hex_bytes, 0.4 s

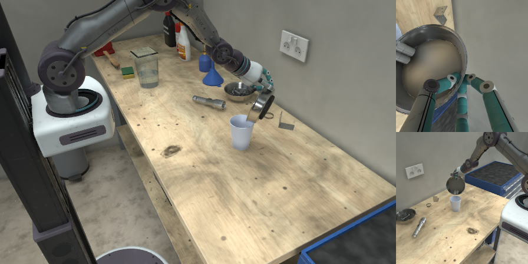R 217 447 861, 74 64 23, 68 -68 -27, 0, tips 0 -9 123, 2 1 121, -5 3 121. Camera 711, -2 58 81, 100 3 0

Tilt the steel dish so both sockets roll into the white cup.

8D87887A76858F35B4B92800800800800800800800800800
